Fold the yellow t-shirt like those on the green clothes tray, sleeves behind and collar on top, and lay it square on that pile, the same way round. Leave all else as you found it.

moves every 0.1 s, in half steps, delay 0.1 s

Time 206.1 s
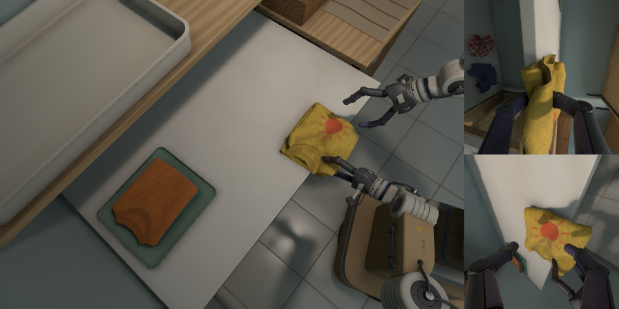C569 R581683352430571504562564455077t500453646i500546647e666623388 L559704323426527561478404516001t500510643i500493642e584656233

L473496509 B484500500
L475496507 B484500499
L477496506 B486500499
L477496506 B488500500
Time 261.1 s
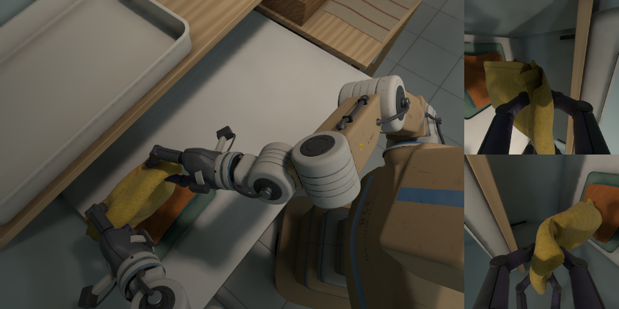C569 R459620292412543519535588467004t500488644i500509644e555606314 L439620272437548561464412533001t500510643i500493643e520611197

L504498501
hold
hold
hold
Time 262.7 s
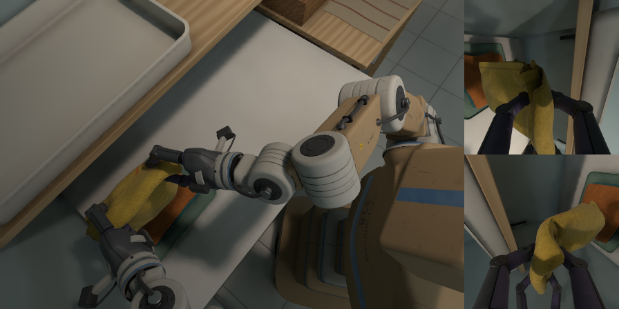C569 R459620292412543519535588467004t500488644i500509644e555606314 L439620272437548561464412533001t500510643i500493643e520611197

R501504502 L504504501
R501512502498498499500 L501510502498500499500
R501516502 L501514502
R501516504498498499500 L501516502499498498500
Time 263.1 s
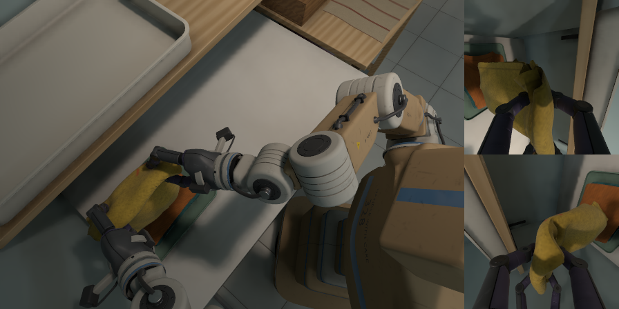C569 R458622292411543518536587467004t500488644i500509644e554607316 L438622272437549560464413533001t500510643i500493643e519612196

R499516504e495502511 L499518502499498498500
R499518504497500497500e496502507 L499518504
R499518504e491506508 L499518502498500499500
R498520506499498498500e488508513 L499518502498498499500
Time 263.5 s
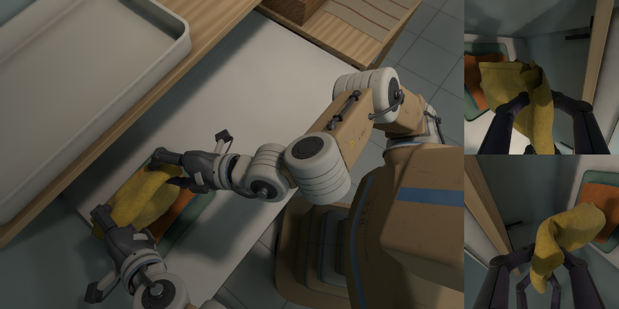C569 R457626292412545517537586465004t500488644i500509644e553607319 L438626272437550559462414534001t500510643i500493643e518613196

R496520505 L499522504499498498500
R496520505498498499500 L498522506497500497500
R496522505499498498500 L496520505
R496522507499500498500 L496520507498498499500
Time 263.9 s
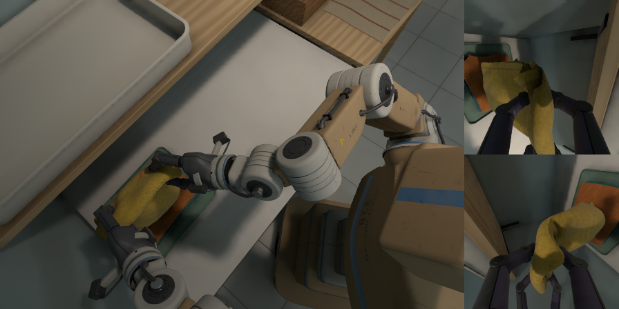C569 R456631293412546515539585465004t500488644i500509644e551608322 L436631273438552558461415535001t500510643i500493643e516615197

R493522509498500499500 L495522505
R493522509498498499500 L495522505
R491522508 L494522507498500499500
R491522510499500498500 L491522508
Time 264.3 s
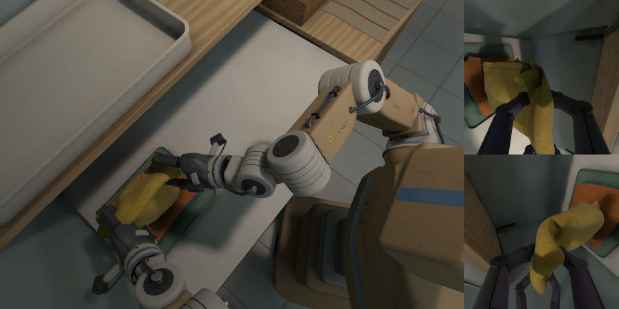C569 R453637295413546514539585465004t500488644i500509644e549610325 L434637274437553557460415535001t500510643i500493643e514617197

R491522510 L491522510
R488522511 L489522509501500498500
R488522511 L488522511
R488522513498498499500 L488522513498498499500
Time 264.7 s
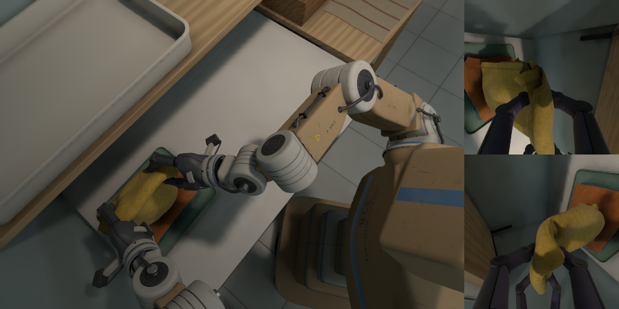C569 R450642297413547514540584464004t500488644i500509644e546613327 L431642277438554557459416535001t500510643i500493643e513620200

R488520513 L488520511
R487518515 L488518511
R488518513503500503500 L488518513503500503500
R487520515505500505500 L488518513505500505500
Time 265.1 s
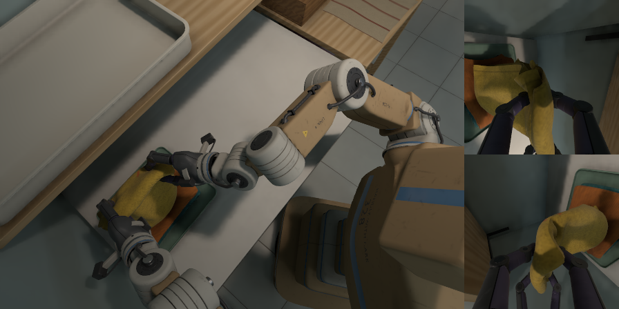C569 R447647300413547513540585465004t500488644i500509644e544615330 L428647279437554556459416535001t500510643i500493643e511623203

R485518515506498508500 L488518513506500508500
R485516516506500508500 L488516513508498509500
R487516515508500509500 L488516513510498509500
R487514515509500511500 L485516515509500511500
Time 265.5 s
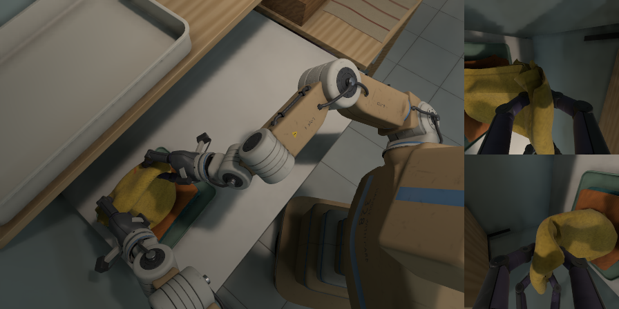C569 R443651303410541515535588469004t500488644i500509644e542618332 L424651282434547559464412530001t500510643i500493643e508628202

R485514515509500511500 L485514515509500511500
R485514516507500510500 L486514513509500511500
R487512515508500509500 L488512513508500509500
R488512513508500509500 L488512513508500509500
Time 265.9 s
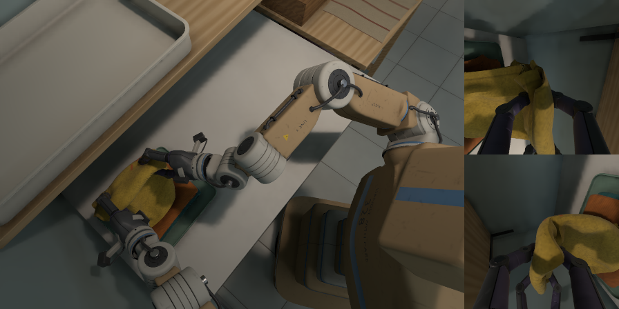C569 R439654306408534518529592475004t500488644i500509644e540621334 L420654286431538561470408524001t500510643i500493642e506634201

R488510513508500509500 L490510514508500509500
R488510513506500508500 L488508511508500509500t500472483
R490508512506498508500 L488508511506500508500
R490508512508498509500 L490508512506500508500i500537473
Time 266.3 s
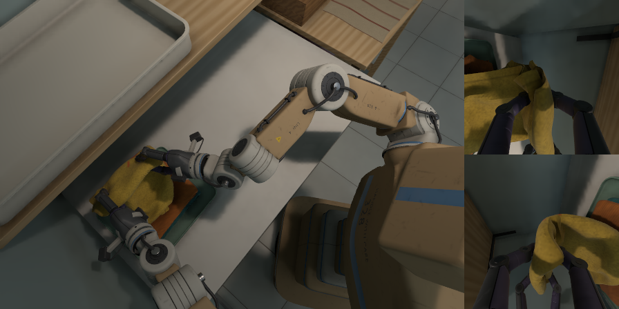C569 R436657308406528519524595479004t500488644i500509644e539623335 L417657288429532563475405520001t500510643i500493642e505638202

R490506512506500508500t500529482 L490508512506500508500
R490504512507500506500 L491506510506500508500
R491504510507500506500 L491504508506500508500
R493504510505500505500 L493504509507500506500
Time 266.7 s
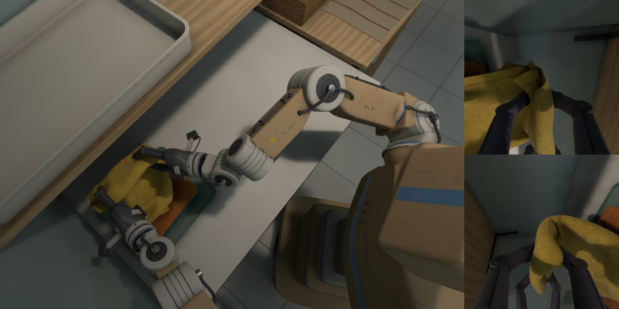C569 R433659311404522520519597485004t500488644i500508644e538626336 L414659291427524564481403515001t500510643i500493642e504643204

R498502506
R501498502501500502500
hold
hold
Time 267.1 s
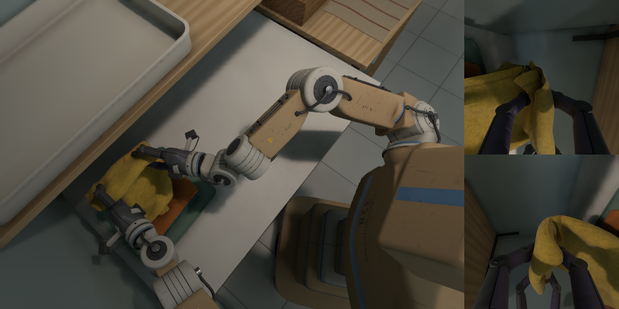C569 R432659312404520520517598486004t500488644i500508644e537626336 L414659292427522565482403513001t500510643i500493642e503644204

hold
hold
hold
R502496499
hold
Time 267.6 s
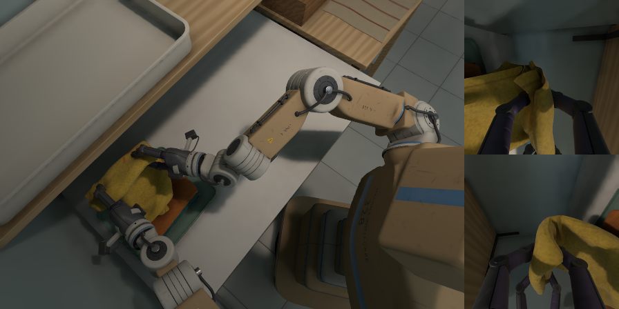C569 R432659312404520520517598486004t500488644i500508644e537627336 L413659292427522565482403513001t500510643i500493642e503644204

hold
hold
R504502499499500498500 L504502499498500499500
R504508499 L504506499496500499500
R507510498497500495500 L507510498497500497500
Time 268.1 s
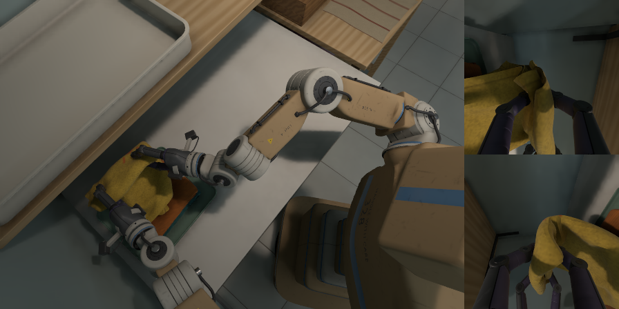C569 R432660312404521520518597485004t500488644i500508644e537627336 L414660291427523565482403514001t500510643i500493642e503644205

R507512498497500495500 L507512496497500497500
R507512498497500495500 L507512496495500496500
R507514496495500495500 L507514496495500495500
R509516496495500495500 L509514496495500495500
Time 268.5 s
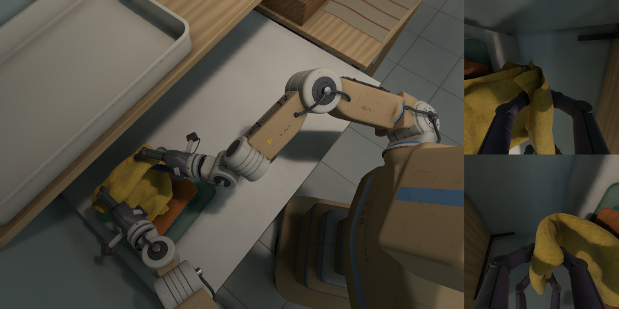C569 R433663311405525520522596483004t500488644i500508644e537628336 L414663291428527564479404517001t500510643i500493643e503644204

R509516496495500495500 L510516494495500495500
R509516496493500494500 L510514493493500494500
R510516494493500494500 L510516493493500494500
R510516493493500494500 L512516493493500494500
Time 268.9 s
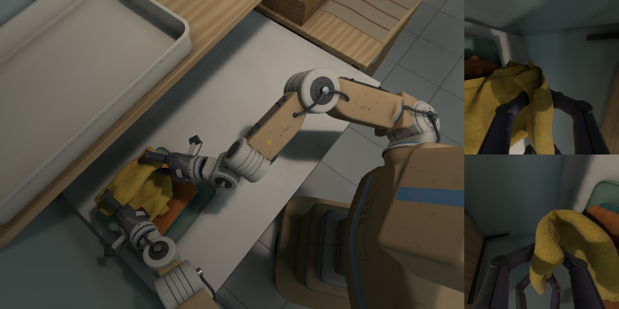C569 R435667310406530519526594479004t500488644i500509644e536629336 L416667290429533563475406521001t500510643i500493643e503644204

R512516493493500494500 L512518493494500492500
R512516493494500492500 L513516491494500492500
R512518493494500492500 L515516492494500492500
R515518490494500492500 L515516490494500492500
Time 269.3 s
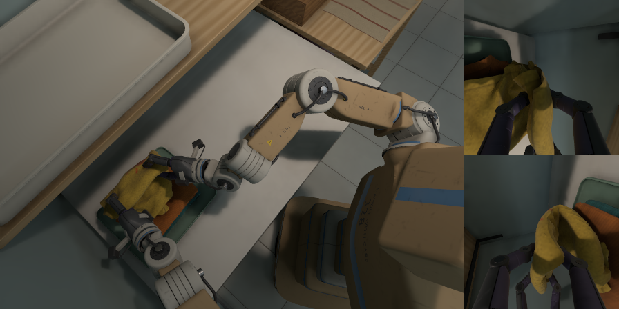C569 R437672308408535517531592474004t500488644i500509644e536630337 L418672288431540561470408525001t500510643i500493643e503643203

R517516490494500492500 L516516488491500493500
R518516488494500492500 L516516488491500493500
R516514488493500494500 L518514488494500492500
R516514488494500492500 L518514487494500492500
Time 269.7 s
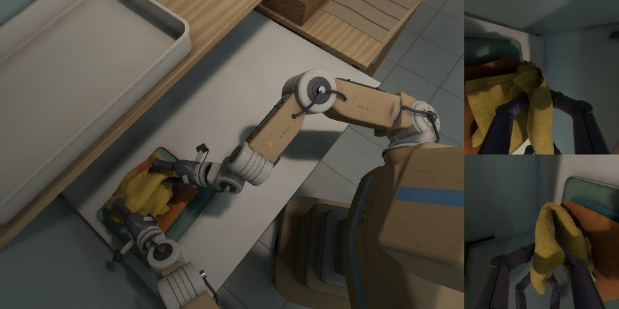C569 R439676306410541516535589470004t500488644i500509644e535631337 L420676286433546559465411530001t500510643i500493643e503643202

R518514488492500491500 L518514487492500491500
R518512488492500491500 L518512488492500491500
R518510488494500492500 L518510488492500491500
R518510487493500494500 L518510487494500492500
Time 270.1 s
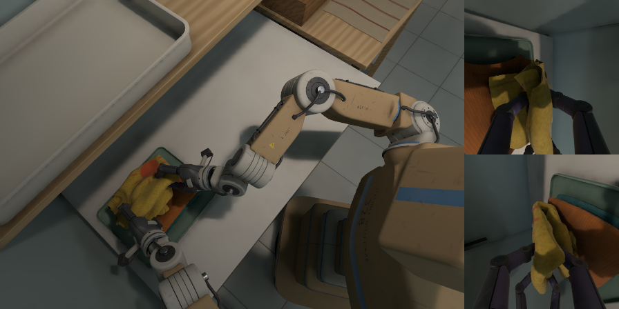C569 R442679304412546513540585466004t500488643i500509644e535632337 L423679283436552556460415534001t500510643i500493643e503642200

R518510488493500494500 L518508487493500494500
R518508488494500492500 L516508488493500494500i500538472
R517506490494500492500t500528483 L516508488493500494500
R515506490493500494500 L516506488493500494500
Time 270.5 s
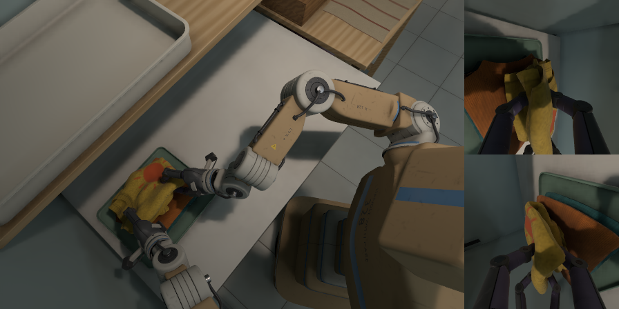C569 R446682300415552511545581462004t500488643i500509644e535632337 L427682280439559553456419538001t500510643i500493643e504640198

R515504490495500495500 L515504490493500494500
R515504490495500495500 L515504492495500495500
R513504491495500495500 L515502492495500495500
R512502493495500495500 L513500491495500495500
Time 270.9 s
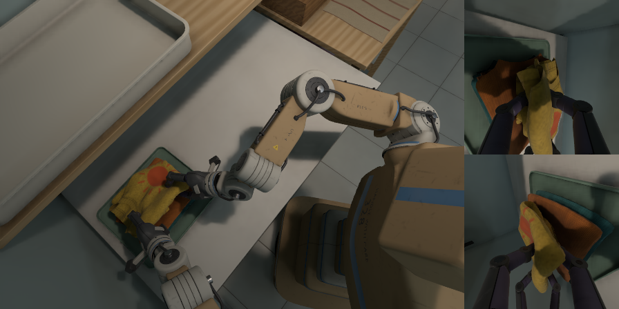C569 R448684298417555509548578459004t500488643i500509644e535632336 L429684278441563551453422541001t500510643i500493643e504639198

R510500494 L512500493
R507498496 L509500496499500498500
R504498499
hold
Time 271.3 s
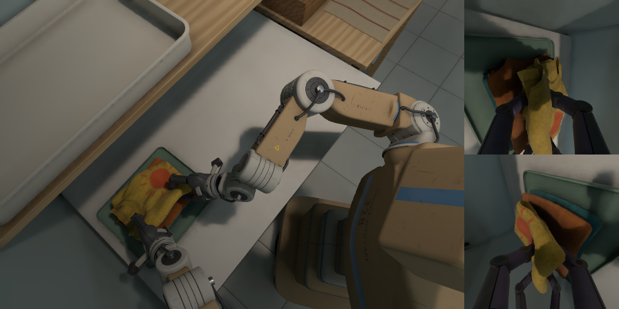C569 R450685297418557508549576457004t500488643i500509644e535632336 L431685277443566550450425543001t500510643i500493643e504638198

hold
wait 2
R501494504 L499494502501500502500
R498492508501500502500 L496492505503500503500
R495490509503500505500 L496490507503500505500
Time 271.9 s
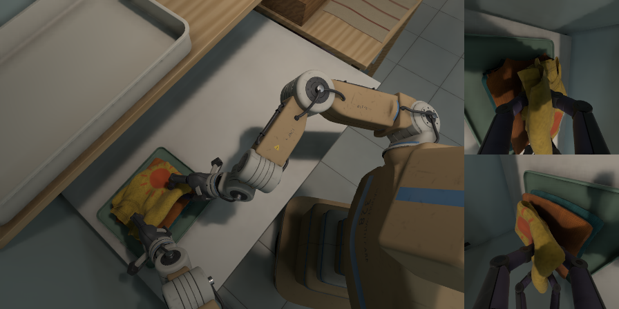C569 R450684297418557508549576457004t500488643i500509644e535632336 L430684277443565550451424542001t500510643i500493643e504638198

R493488509503498505500 L496488507505500505500
R493488510505498505500 L495486509505500505500
R493488510505500505500 L493488509505498505500
R492486512505498505500 L493486510506498508500
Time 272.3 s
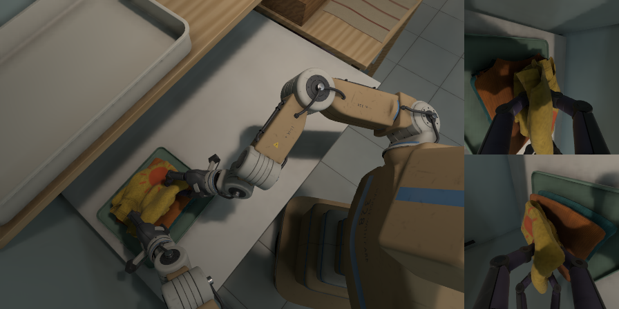C569 R447682300416553509546579460004t500488643i500509644e535632337 L428682279440561552454421539001t500510643i500493643e504639198

R492484512506498508500 L492484512506498508500
R492484514506498508500 L494484513506498508500
R490482514506498508500 L494482513506498508500
R490482514506498508500 L492482512506498508500
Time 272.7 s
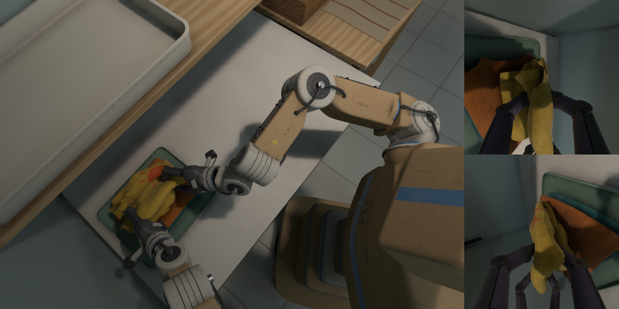C569 R445679302413549510543583465004t500488643i500509644e535631339 L426679282436555554458416535001t500510643i500493643e504640199

R491480516508498509500 L492482512508498509500
R491480516508496509500 L494480513508496509500
R491480516506496510500 L494478513508496509500
R491478518506496510500 L494478513507496510500
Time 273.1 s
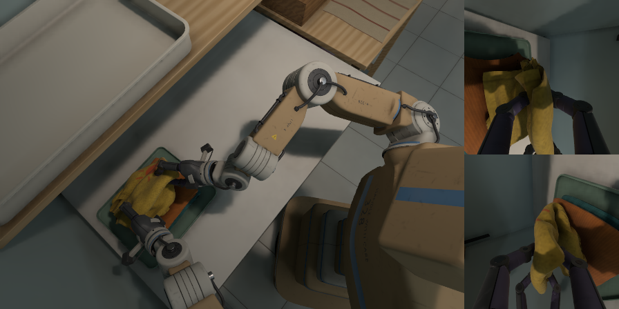C569 R442676305410543510539587470004t500488643i500509644e536630341 L424676284432549555461413530001t500510643i500493643e504641199

R491478518508494509500 L496478513507494510500
R491476516508494509500 L498476514507494510500
R493476519507494510500 L498476514508494509500
R491478518507492510500 L496476513508494509500
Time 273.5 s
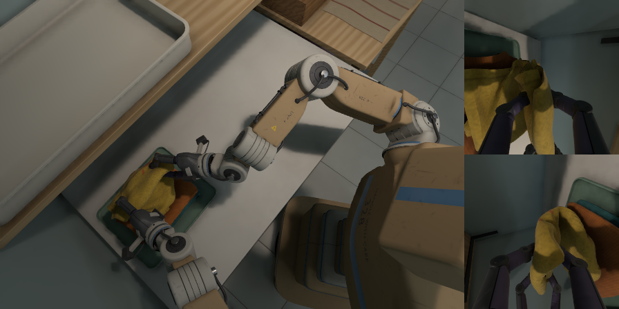C569 R439671310407536509533591477004t500488644i500509644e538629346 L422671288426540555467408523001t500510643i500493643e504641201

R491478518506492510500 L496478513506492510500
R491478518506492510500 L496478513506492510500
R490478520506492510500e507496519 L498478516507494510500
R488480520506494510500 L496482513506494510500
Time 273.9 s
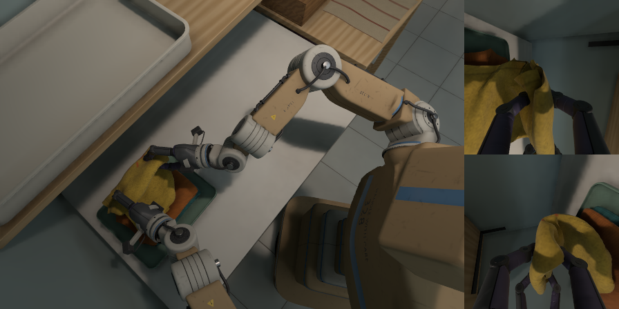C569 R436667314404529505528594483004t500488644i500509644e540628351 L421666291421532552472405517001t500510643i500493643e504642205

R489482518506494510500 L494482513506492510500
R489484518506494508500 L494482515506494508500
R488484520506494508500 L494484515506494508500
R489484518504494507500 L494486515504494509500
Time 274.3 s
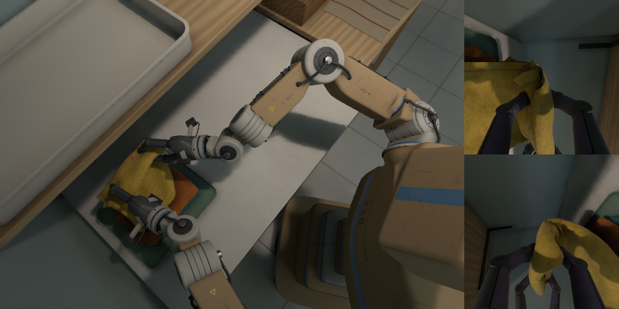C569 R433663318403523502523597488004t500488644i500508644e541628354 L419663294417526550477403512001t500510643i500493643e505643209

R489484518504494507500 L494486513504494509500
R489486518504494507500 L494486513504494507500
R489486516504494507500 L495486511504494507500
R491488516504494507500 L495488511504496507500
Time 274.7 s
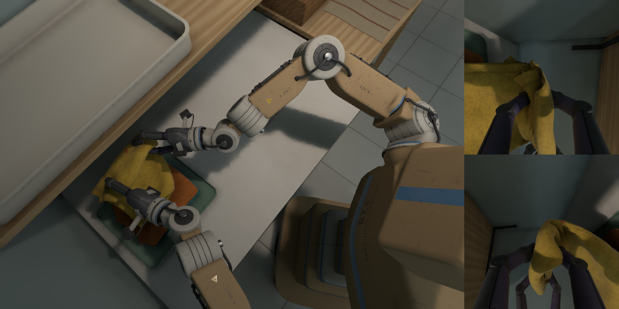C569 R430661322402518498518598491004t500488644i500508644e542628358 L417661297414520547482402508001t500510643i500493643e506644214

R492488514504494507500 L495488511505496505500
R492490512503496505500 L495490511503496505500
R493490510503496505500 L497492510503496505500
R493492510503496505500e495520511 L498492506503496505500
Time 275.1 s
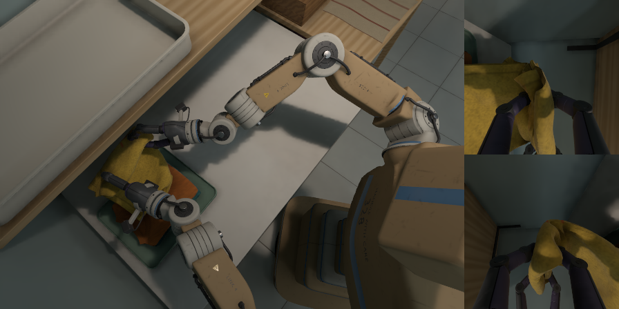C569 R428659325401514495514599494004t500488644i500508644e543629360 L415659300412515545486401506001t500510644i500493643e507645220

R493494509e495524511 L498492506503496505500
R497494503501498502500
hold
L504494495500500500500
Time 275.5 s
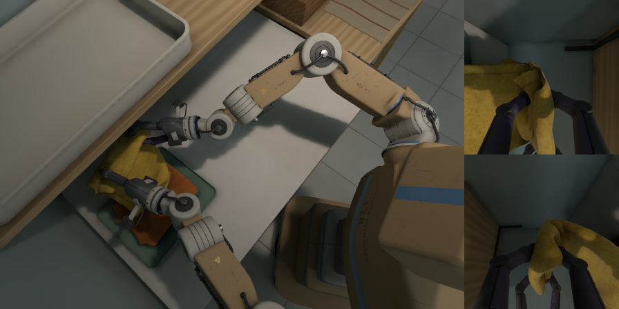C569 R427659326401513494513599495004t500488644i500508644e542632362 L414658301411513543487401504001t500510644i500493643e508646222

hold
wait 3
L504498495
R503496497 L504498493
hold
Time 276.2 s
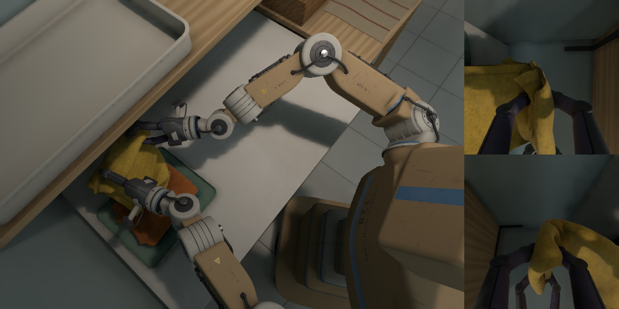C569 R427658326401513494513599495004t500488644i500508644e542632362 L414658301411513543487401505001t500510644i500493643e508646222

hold
hold
hold
R506498493501502498500 L506498493499502498500
R510498488499504498500 L507500490499502496500
